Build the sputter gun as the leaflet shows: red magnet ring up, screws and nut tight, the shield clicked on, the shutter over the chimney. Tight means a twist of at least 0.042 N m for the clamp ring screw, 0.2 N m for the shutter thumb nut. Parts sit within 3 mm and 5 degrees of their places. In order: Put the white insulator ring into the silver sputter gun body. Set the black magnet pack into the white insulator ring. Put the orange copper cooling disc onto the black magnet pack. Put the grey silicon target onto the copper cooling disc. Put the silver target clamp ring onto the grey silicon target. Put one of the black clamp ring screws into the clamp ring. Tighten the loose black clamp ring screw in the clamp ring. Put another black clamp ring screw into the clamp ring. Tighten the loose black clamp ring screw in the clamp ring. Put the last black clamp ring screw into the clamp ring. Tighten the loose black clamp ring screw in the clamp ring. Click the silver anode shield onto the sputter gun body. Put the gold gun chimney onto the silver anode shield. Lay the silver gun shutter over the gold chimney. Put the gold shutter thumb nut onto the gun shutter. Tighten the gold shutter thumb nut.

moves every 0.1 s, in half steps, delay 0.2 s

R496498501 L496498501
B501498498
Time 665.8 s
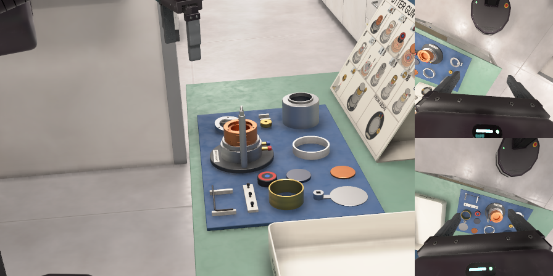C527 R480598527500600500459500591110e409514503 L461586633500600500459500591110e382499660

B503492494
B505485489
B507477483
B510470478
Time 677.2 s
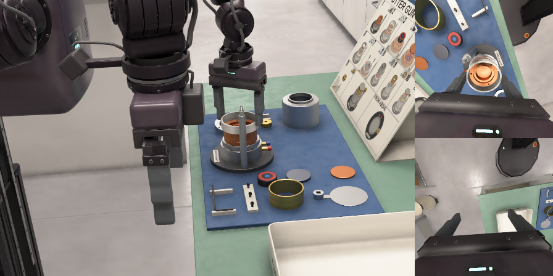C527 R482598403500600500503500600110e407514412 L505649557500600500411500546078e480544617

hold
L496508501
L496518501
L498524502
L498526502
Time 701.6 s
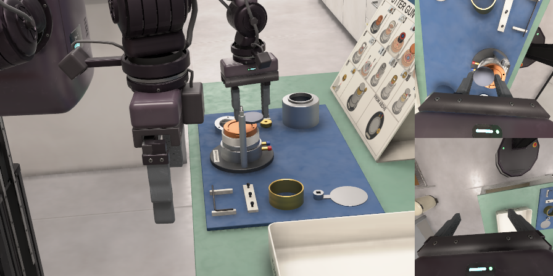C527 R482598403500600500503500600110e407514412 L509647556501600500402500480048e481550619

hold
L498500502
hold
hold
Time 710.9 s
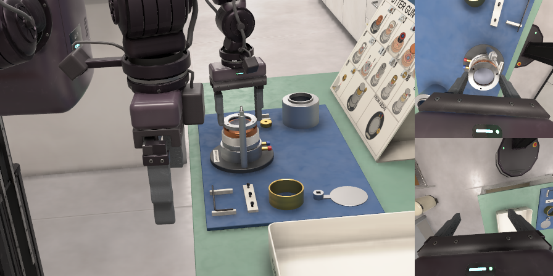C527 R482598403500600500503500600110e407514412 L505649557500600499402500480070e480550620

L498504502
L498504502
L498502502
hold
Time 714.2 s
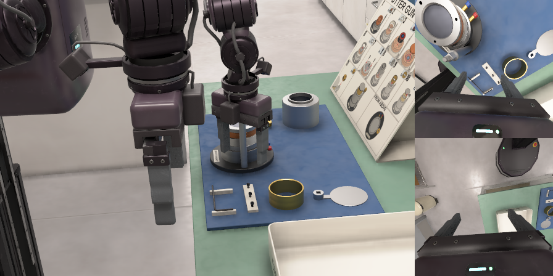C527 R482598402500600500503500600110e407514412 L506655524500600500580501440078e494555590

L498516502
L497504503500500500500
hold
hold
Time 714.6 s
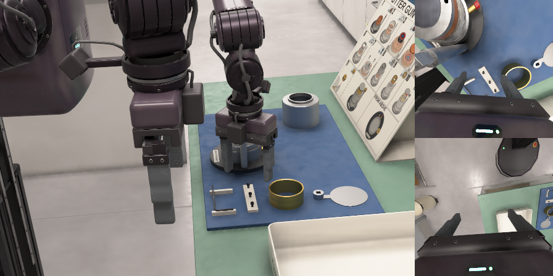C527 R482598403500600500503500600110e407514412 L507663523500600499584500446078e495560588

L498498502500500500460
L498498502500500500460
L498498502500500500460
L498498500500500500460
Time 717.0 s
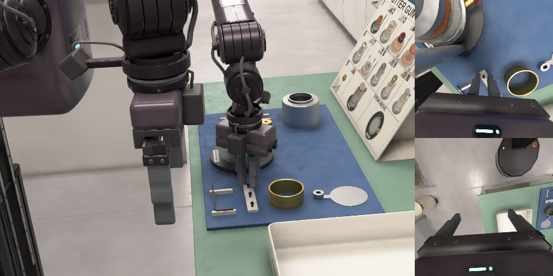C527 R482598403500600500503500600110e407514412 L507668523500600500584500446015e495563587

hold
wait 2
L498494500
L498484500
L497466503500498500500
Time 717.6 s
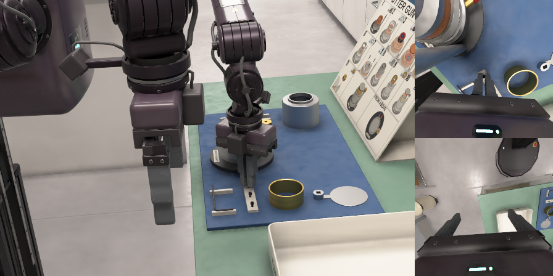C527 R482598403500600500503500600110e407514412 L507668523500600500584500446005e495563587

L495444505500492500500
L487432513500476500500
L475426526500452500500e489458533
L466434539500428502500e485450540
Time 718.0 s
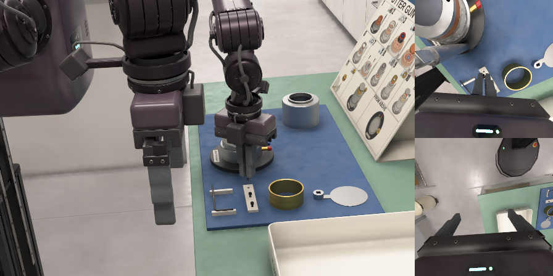C527 R482598403500600500503500600110e407514412 L507661523500600500585500448005e495560589

L459454546500408502500e481452541
L462470552500398500500e480472548
L474476555500394500500e477474552
L487478560500394502500e475480553
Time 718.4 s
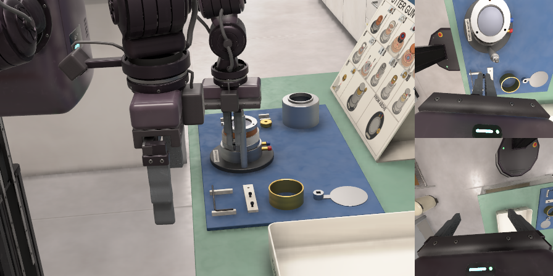C527 R482598403500600500503500600110e407514412 L500647530500600500600500498005e491550598

L498480562500396502500e474498559
L506486562500400500500e473508561
L511498557500412500500e476514548
L510510543500434500500e485516532
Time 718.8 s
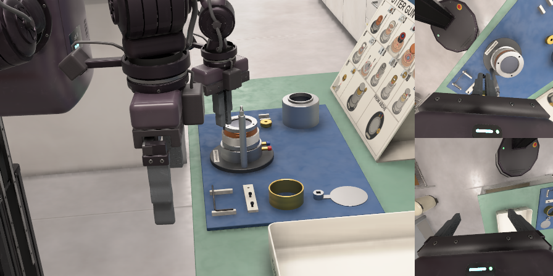C527 R482598403500600500503500600110e407514412 L497642543500600500570500572005e485546611

L503518524500464500500
L500518508500486500500
L498510502
hold
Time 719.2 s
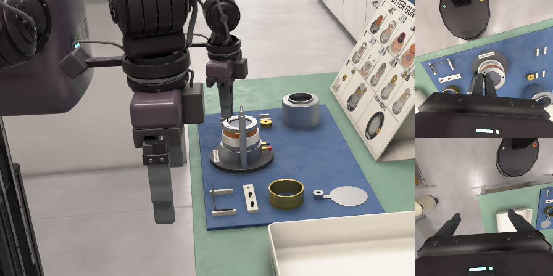C527 R482598403500600500503500600110e407514412 L499644552500600500527500596005e481549619

L498498502500500498500
hold
L498500502500500500500
hold
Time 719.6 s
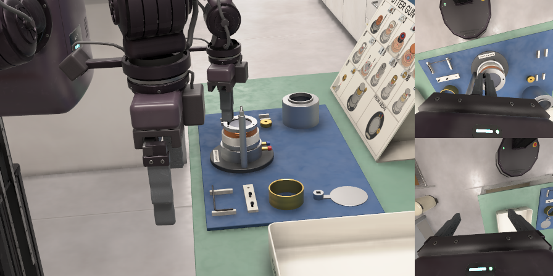C527 R482598402500600500503500600110e407514412 L499645552500600500525500597005e481550619

L498502502
L497504503
hold
L498502502
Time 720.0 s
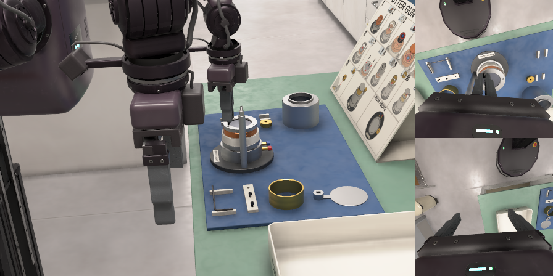C527 R482598403500600500503500600110e407514412 L499645552500600500525500597005e481550619

L498502502
L498502502
L498504502
hold
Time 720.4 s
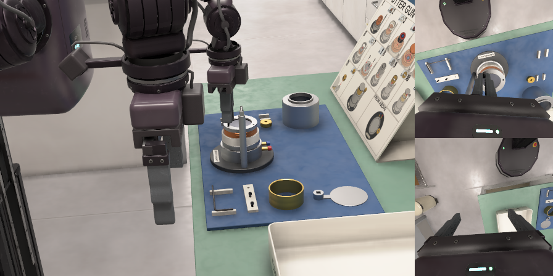C527 R482598403500600500503500600110e407514412 L499646552500600500525500597005e481551619

hold
hold
L496502501500498500500
L496504501
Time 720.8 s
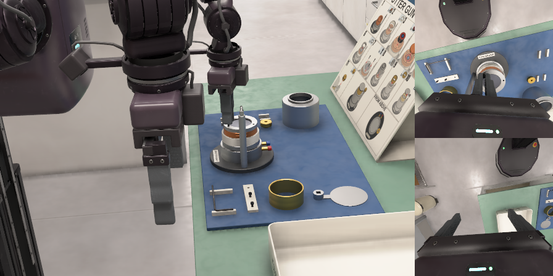C527 R482598403500600500503500600110e407514412 L499647552500600500525500597005e481551619

L498506502
L498506502
L498504502
L498504502500506500500
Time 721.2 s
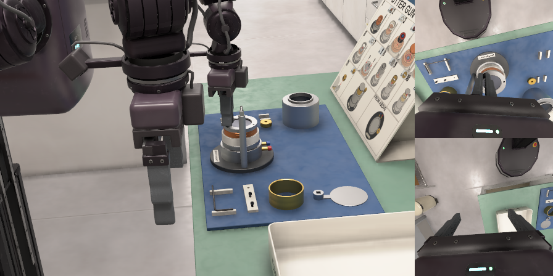C527 R482598403500600500503500600110e407514412 L499648552500600500524500597005e482552619

L498504502500538500500
L498504502500574500500e501490496
L498504502500588500500
L498504502500590500500
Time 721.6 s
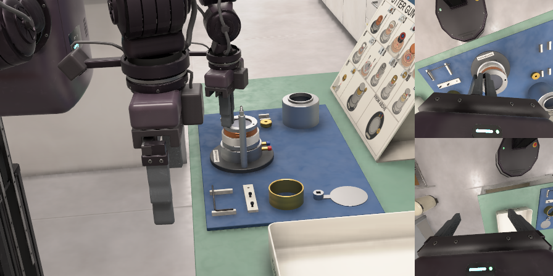C527 R482598403500600500503500600110e407514412 L499648552500600500543500590005e482552618

L498504502500592500500e502486491
L498502502500586500500
L498498502500552500500
L498494502500518498500
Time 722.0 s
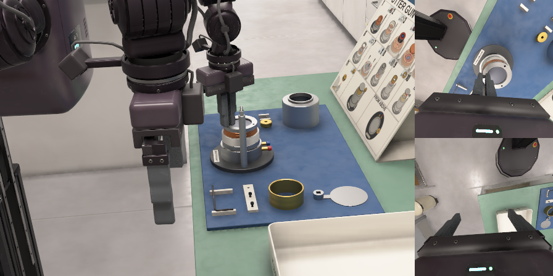C527 R482598403500600500503500600110e407514412 L499648552500600500591500542005e482549617

hold
hold
hold
L498492502500500500500
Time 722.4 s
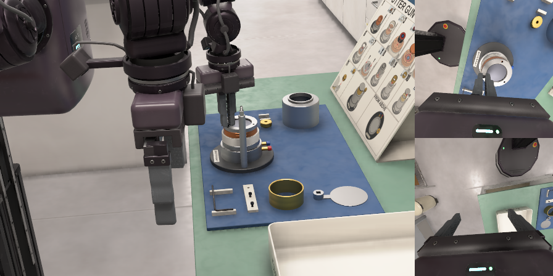C527 R482598403500600500503500600110e407514412 L499648552500600500596500528005e482548617

hold
hold
L498496502500548500500e501488494
L498500502500596500500
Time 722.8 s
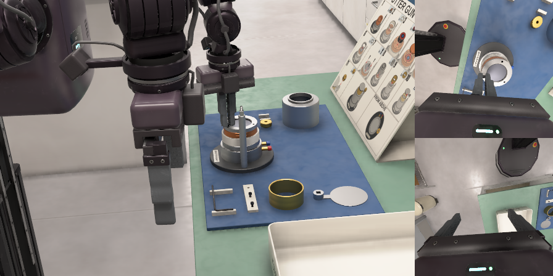C527 R482598403500600500503500600110e407514412 L499648552500600500596500528005e482548617

L498500502500610498500e500482490
L498500502500612500500
L498500502500612500500
L498500502500610500500e499480488
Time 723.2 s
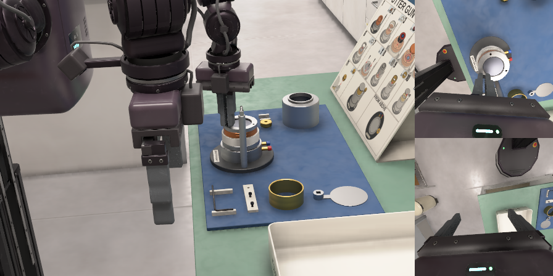C527 R482598403500600500503500600110e407514412 L499648552500600500592500460005e482545616

L498500502500612500500
L498500502500612498500e497478488
L498500502500610498500e499494496
L498500502500612500500
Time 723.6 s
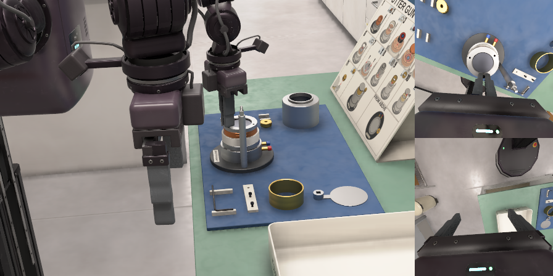C527 R482598403500600500503500600110e407514412 L499648552500600500530500404005e481540614

L498500502500612500500
L498500502500612500500e502504500
L498500502500612500500
L498500502500612500500e502500498
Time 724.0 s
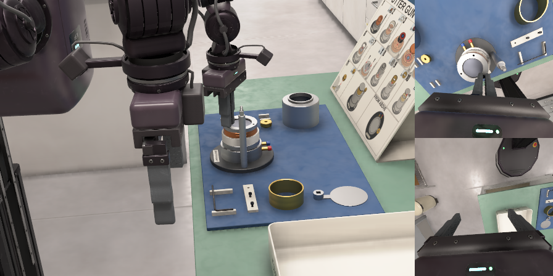C527 R482598403500600500503500600110e407514412 L499648552500600500447500415005e481538612

L498500502500612500500e502506502
L498500502500610500500
L498500502500612500500e502504502
L498500502500612500500
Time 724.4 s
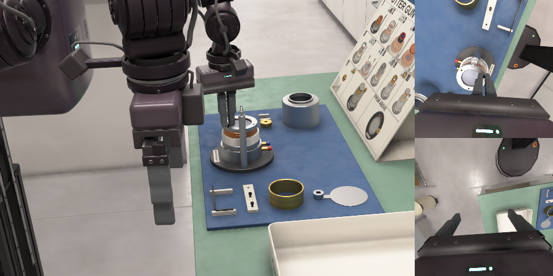C527 R482598403500600500503500600110e407514412 L499648552500600500401500486005e481539613

L498500502500612500500
L498500502500612500500
L498500502500612500500
L498500502500604500500
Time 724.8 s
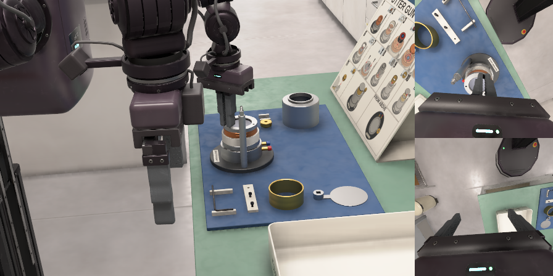C527 R482598403500600500503500600110e407514412 L499648552500600500425500566005e481538612

L498500502500564500500
hold
L498500502500502500500
hold
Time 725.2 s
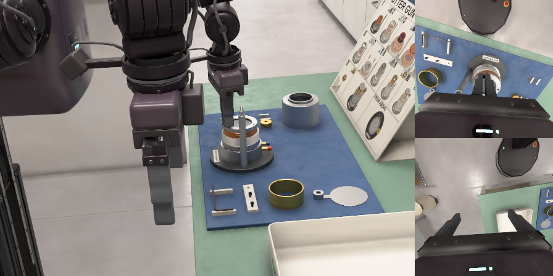C527 R482598403500600500503500600110e407514412 L499648552500600500476500597005e480535610

L498500502500500500510
L498500502500500500508
hold
hold
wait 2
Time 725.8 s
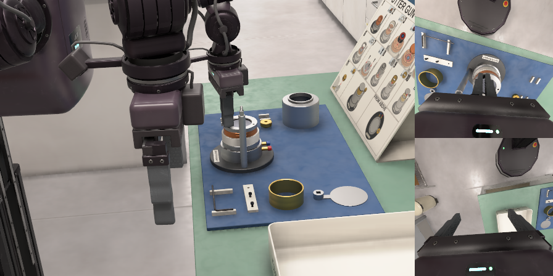C527 R482598403500600500503500600110e407514412 L499648552500600500477500597011e481535610

L498498502500492498500
L498498502500452498500
L496498501500406500500
L498498500500388500500e506520507
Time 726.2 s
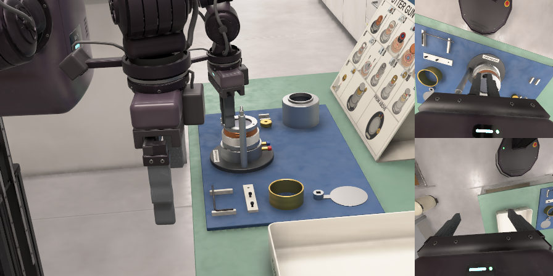C527 R482598403500600500503500600110e407514412 L499648552501600500469500595013e480535610

L498498502500386500500
L498500502500384500500
L498500502500384500500e503518512
L498500502500384498500
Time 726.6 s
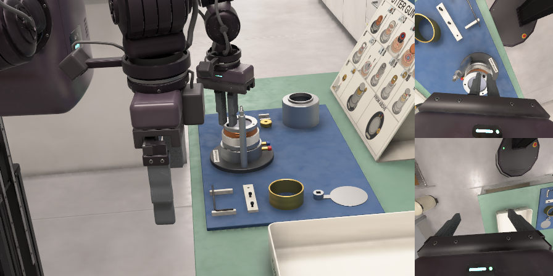C527 R482598403500600500503500600110e407514412 L499648552500600500408500539013e481539613

L498500502500384498500
L498498500498386500500
L498498500500386500500e503516505
L498500502500384500500
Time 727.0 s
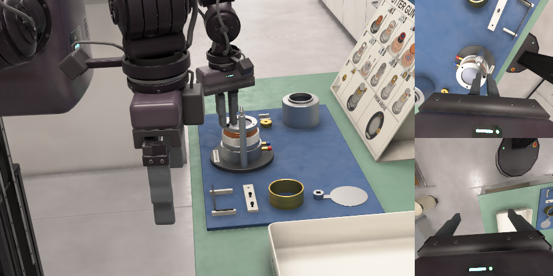C527 R482598403500600500503500600110e407514412 L499648552500600500407500463013e482544616

L498500502500384500500
L497500503500384500500e502518502
L498500500500386498500
L497500503500386500500
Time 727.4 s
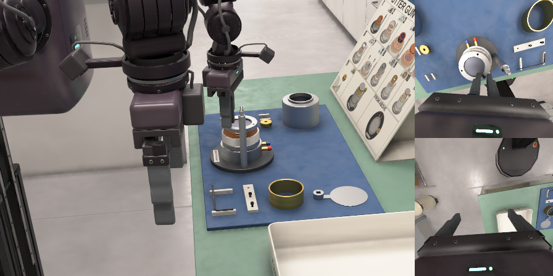C527 R482598403500600500503500600110e407514412 L499648552500600500482500402013e482549618

L497498503500386500500e502512500
L498498502500384500500e503502493
L498498500500384500500e502490491
L498500500500384500500
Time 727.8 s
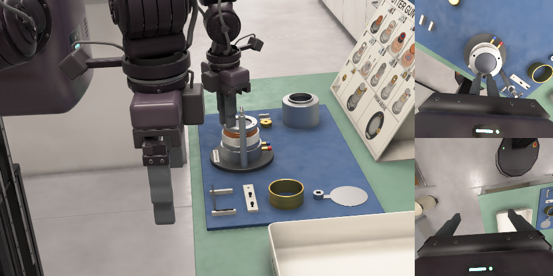C527 R482598403500600500503500600110e407514412 L499648552500600500565500424013e482552619

L498500502500386500500
L499500504500386500500e501496496
L498500502500384500500
L496498501500384500500e502506500
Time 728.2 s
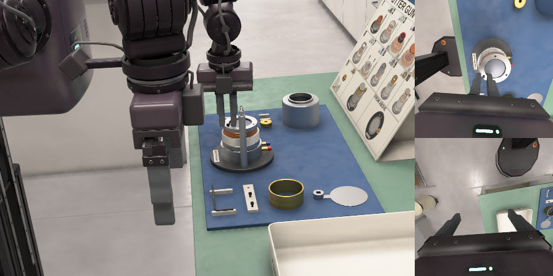C527 R482598402500600500503500600110e407514412 L499649552500600500600500503013e482553619

L497500503500384500500e502498498
L498500502500384500500e501492496
L498500500500394500500
L498500502500434500500
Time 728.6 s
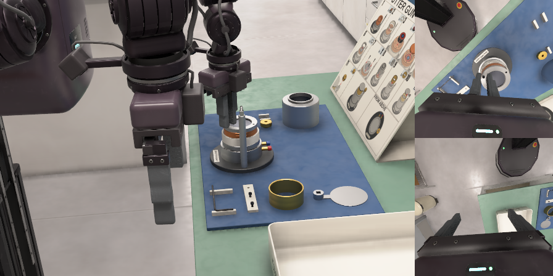C527 R482598403500600500503500600110e407514412 L499649552500600500560500580013e482552619

hold
hold
hold
hold
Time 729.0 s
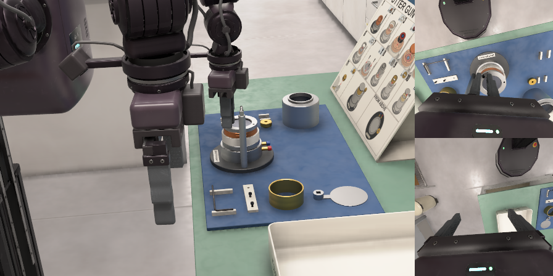C527 R482598403500600500503500600110e407514412 L499649552500600500524500597013e482553619

hold
L497500503
hold
hold
hold
L498498500500500500487
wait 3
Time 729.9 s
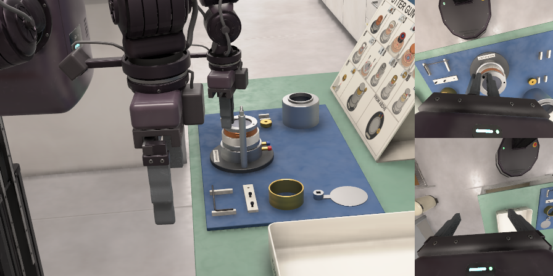C527 R482598403500600500503500600110e407514412 L499649552500600500524500597013e482553619

L497500503
hold
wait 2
L497500503500526500500e500492500
L497500503500574500500
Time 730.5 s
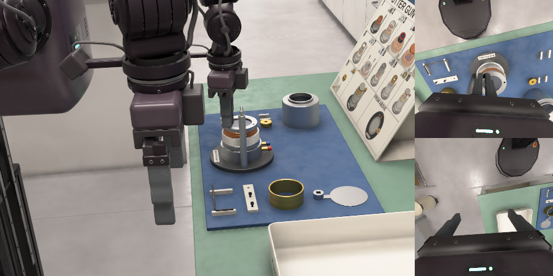C527 R482598403500600500503500600110e407514412 L499649552500600500524500597005e482553619

L497500503500604500500e501484494
L497500503500614500500
L497500503500616500500e500480492
L497500503500616500500
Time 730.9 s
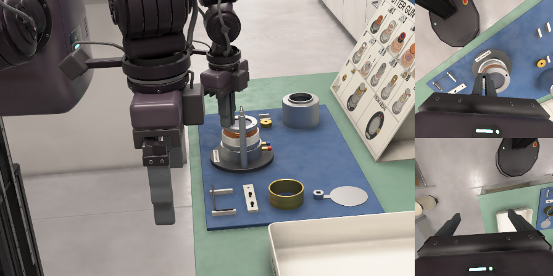C527 R482598403500600500503500600110e407514412 L499649552500600500567500575005e482550618

L497500503500614500500
L497500503500614500500e501480487
L497500503500616500500
L497500503500616500500
